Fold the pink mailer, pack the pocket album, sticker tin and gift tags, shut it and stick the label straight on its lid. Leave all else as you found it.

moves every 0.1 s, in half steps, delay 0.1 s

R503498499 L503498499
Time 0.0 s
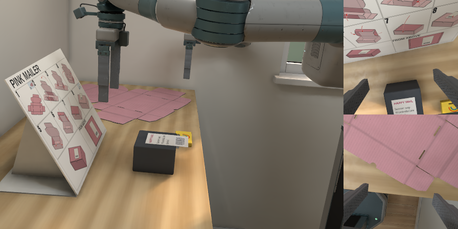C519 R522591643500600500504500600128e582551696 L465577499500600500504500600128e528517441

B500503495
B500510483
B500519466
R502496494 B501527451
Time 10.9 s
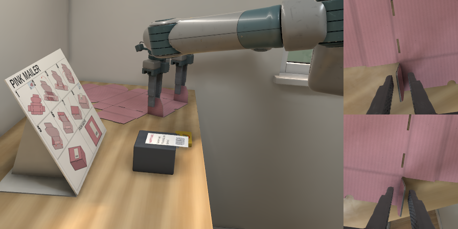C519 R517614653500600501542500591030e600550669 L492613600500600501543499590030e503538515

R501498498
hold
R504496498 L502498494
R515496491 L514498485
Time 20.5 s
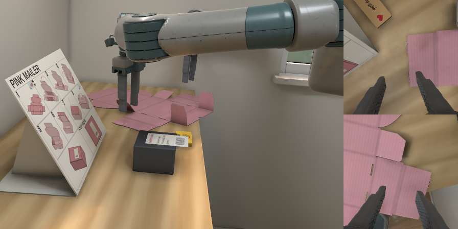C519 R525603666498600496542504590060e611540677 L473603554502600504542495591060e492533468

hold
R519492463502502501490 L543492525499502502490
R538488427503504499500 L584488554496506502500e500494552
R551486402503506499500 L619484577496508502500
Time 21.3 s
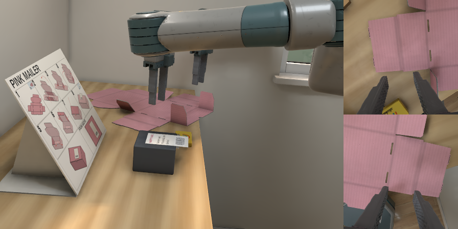C519 R536600646499600499547501588050e615541678 L498600570500600501546499589050e492533482

R544514414501506498500 L603514566497506501500e521510592
R531514441 L570516543e517510563
L535508520500502500500
R505500489
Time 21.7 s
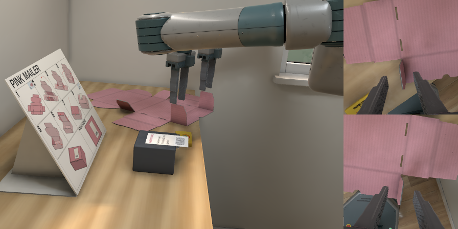C519 R543602633499600501549500587050e615544677 L514602581499600500549501587050e496534498

hold
hold
hold
hold
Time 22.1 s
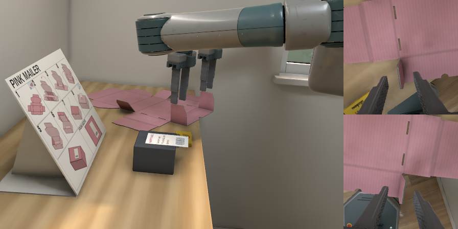C519 R543602632499600500549500587050e615544677 L514602581500600500549500587050e496534498

R500498500 L501498498
R498500499 L500500500
hold
hold
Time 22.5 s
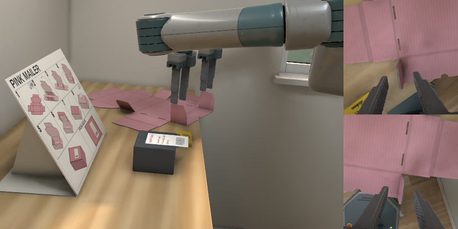C519 R543602632499600500549500587050e615544677 L514602582500600500549500587050e496534499

hold
R503522499 L503522499
R504546500501500498480 L503546499500500500480
R504560500 L503560499
R503552499 L500552500
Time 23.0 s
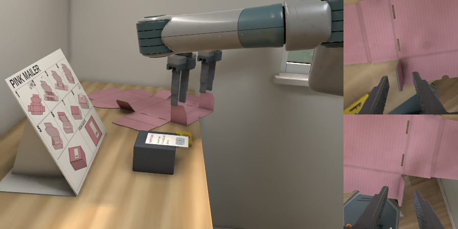C519 R543606633500600500549500587045e615546676 L514606582500600500549500587033e496537499

R502534497 L501532498
L502514497
hold
R501496498500500500470 L502500497500500500470
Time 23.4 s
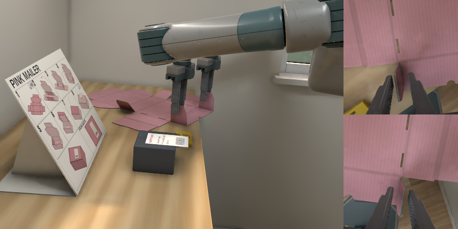C519 R543614633501600500549500587030e616549676 L514613582500600500549500587030e497541499

hold
hold
L500498496500500500500
R501498498 L500498493
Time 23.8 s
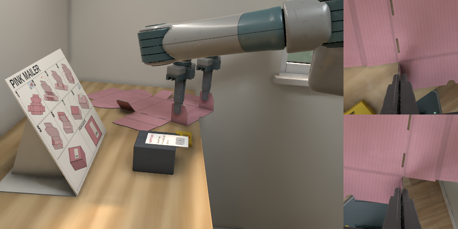C519 R543613633500600500549500587002e616549676 L514613582500600500549500587002e498541499

R494498491502496501500 L497496482500496500500
R486496481502492501500 L496496469499492502500
R475496472503486499500 L495496456499488502500
R470496469503484499500 L495498449499484502500
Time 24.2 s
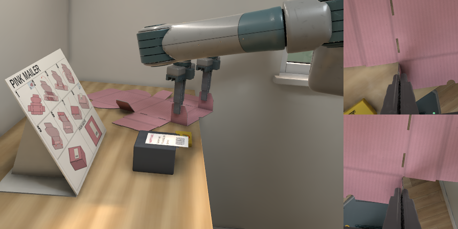C519 R542613631500600499548501588002e615550675 L514613581500600501548499588002e497541497

R470498469503484499500 L496498450498484499500
R475498472501488498500 L497498457498488499500
R486498481503492499500 L498498470497492501500
R494498491502496501528 L498498484497496501528
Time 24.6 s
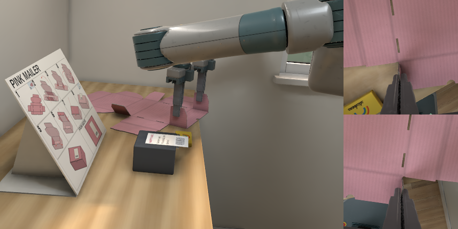C519 R536613626500600500539500592002e608550672 L513613573500600501539499592002e495542489

L500498493
hold
hold
R501494498 L501492498
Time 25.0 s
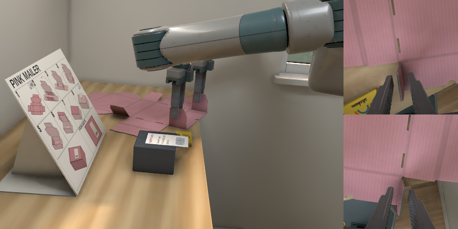C519 R535613625500600500538500593030e606550671 L513613571500600500538500593030e495542488

R501470498 L501470498e494476501
R497442501500500500540 L498442499502500501540e492462502
R479424510500500500540 L476424504502500501540
R456424524498500499540 L450426511503500499540
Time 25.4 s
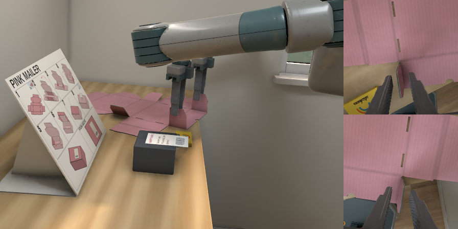C519 R535609625500600500538500593051e606548672 L513609571500600500538500593048e494539489

R425450540498500499530 L416452520501500498530
R402480553497500501500 L391480525501500498500
R390502560 L377502528503500499500
R387508565499500502500 L373508530
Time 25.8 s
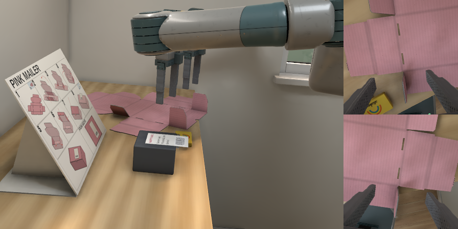C519 R524600632500600499538501593100e599543670 L500600575501600501538499593100e493533489

R388508563499500502500 L373508530504500500500e507494540
R388508563500500504500 L373508530504500500500e511494553
R388508563500500504500 L375508531e517494566
R393510559500500504500 L382508529503500502500e521494578
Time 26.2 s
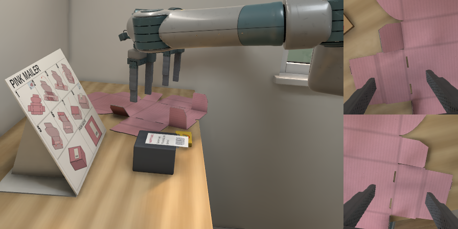C519 R504601643500600496538503593100e587540664 L478601581502600502538497593100e495532495

R425506542 L416506520
R463502521 L457502508
L488500500502500504500
hold
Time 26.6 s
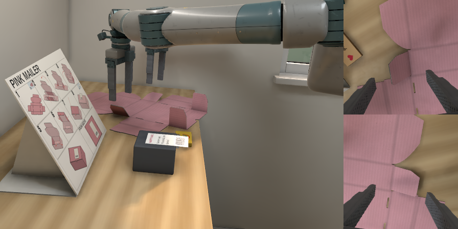C519 R489603652500600495538505593100e575537655 L461603585503600503538496592100e497531505

hold
R501500498
hold
R499500497
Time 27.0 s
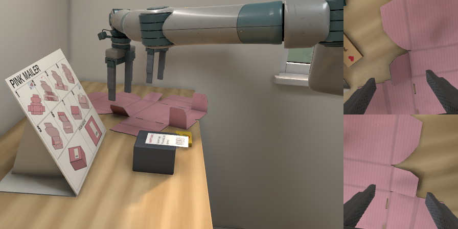C519 R489603652499600496538504593100e576537655 L461603585501600504538496592100e497531505

R501500498 L501500498
hold
hold
hold
R502526497 L505526503491500503500
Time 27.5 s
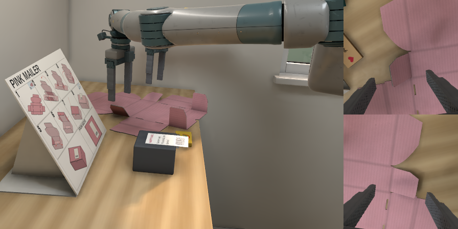C519 R489603652499600496538504593100e575538655 L461603585501600504538496592100e497531505

R504552498499502502500 L507554507481500507500
R504570498493502503500 L509578508
R503566499488502507500 L504580505
R500556496487500506500 L503568499
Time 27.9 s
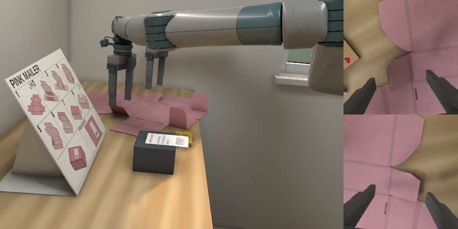C519 R489611652498600495538505592100e576541654 L462611586499600496538504592100e501534512

R500542493490500505500 L503552495499500502500
R497522486493500503500 L503532495
R497508482496500502500 L502520497
R494500480
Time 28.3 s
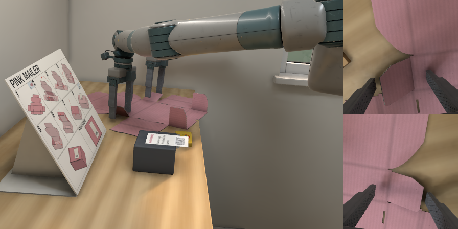C519 R488619651495599488538513592100e577546654 L462622586499600495538505592100e503540515

R494498480 L502506497
R495490482
R495480482
R494474480
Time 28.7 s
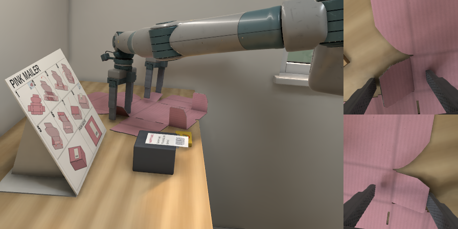C519 R488619649495599488538513591101e577546653 L462622586498600496538505592099e504540515

R494472477
R492472476
R493476474e487502487 L503502499500500500500
R493484481e489502488 L506480506507500497500
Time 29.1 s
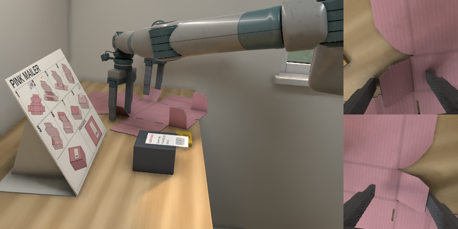C519 R487615647495599488538513592101e576544653 L462622586498600496538504592099e503540515

R498492489 L510456514516500494500e485482476
L512442522525500490500
L513444520528500490500
L513464520520500491500
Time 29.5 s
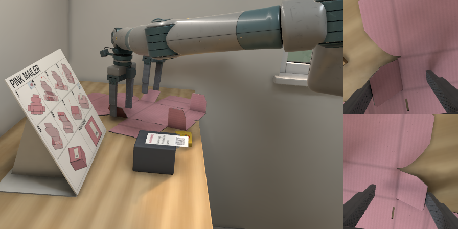C519 R485613645495599487538514591100e575545652 L463617589502600504538496592100e501538510

L511482516510500495500
L509494513
hold
hold
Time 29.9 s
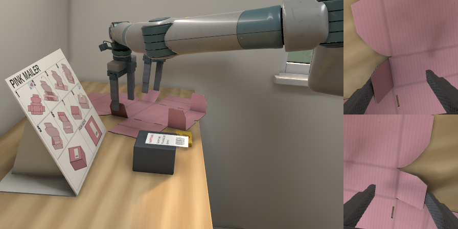C519 R486613645495599487538514591100e575545652 L464613592505599513538486592100e500538508

hold
hold
hold
hold
R504494498 L503496495
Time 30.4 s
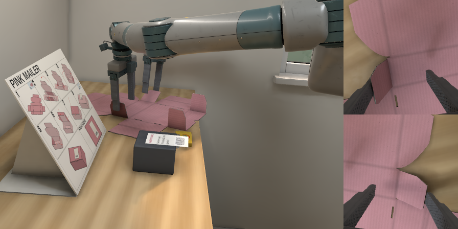C519 R486613645495599487538514591100e575545653 L464613593506599513538486592100e500538508

hold
hold
hold
hold
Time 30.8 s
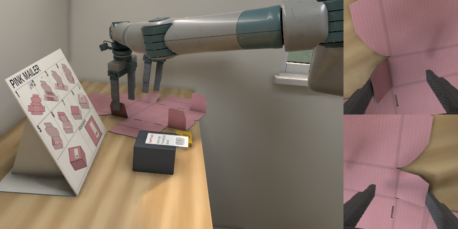C519 R486612645495599487538514591100e575545653 L465613592506599513538486592100e500538507

R509496515500498500500 L495508478491498503500
R514496530 L488518459480498509500
R512496529 L484526444474498512500
R507498514 L485528445474498512500
